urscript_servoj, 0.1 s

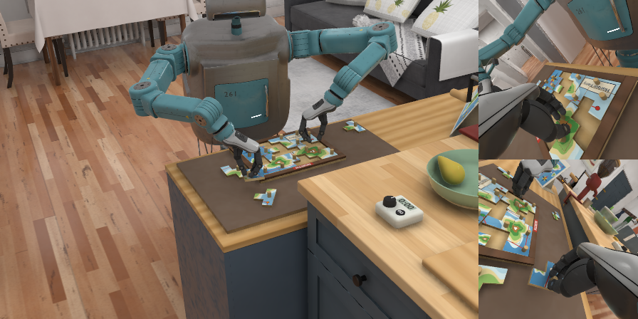R joints 102 26 -80 67 102 -63 -33, 655 -85 82, 1 0 -100, 35 94 0, 4, tips 16 37 125, 24 56 126, 6 56 126. L joints 124 55 -113 109 128 -55 -57, 478 174 70, 1 1 -100, 10 99 1, 18, tips 15 -30 125, 24 -63 126, 7 -64 126. Torso joints 153. Base. Camera 2191 -370 968, -87 15 -48, 20 98 -6
servoj([1.7802, 0.4523, -1.4034, 1.1748, 1.7813, -1.1059, -0.5684]) # right
rq_move(244) # right
set_thumb([0.016, 0.037, 0.125]) # right
set_index([0.024, 0.056, 0.126]) # right
set_middle([0.006, 0.056, 0.126]) # right
servoj([2.1624, 0.9527, -1.9765, 1.8976, 2.2262, -0.9558, -1.0003]) # left
rq_move(208) # left
set_thumb([0.015, -0.030, 0.125]) # left
set_index([0.024, -0.063, 0.126]) # left
set_middle([0.007, -0.064, 0.126]) # left
set_torso([0.153])
set_base([0.000, 0.000, 0.0000])

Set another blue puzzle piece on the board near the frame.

servoj([1.7619, 0.3866, -1.3434, 1.1014, 1.8940, -1.2743, -0.8864]) # right
rq_move(255) # right
set_thumb([0.016, 0.042, 0.123]) # right
set_index([0.024, 0.055, 0.126]) # right
set_middle([0.006, 0.052, 0.124]) # right
servoj([2.2615, 1.0155, -2.0810, 1.9558, 2.0912, -0.7980, -0.6665]) # left
rq_move(206) # left
set_torso([0.151])
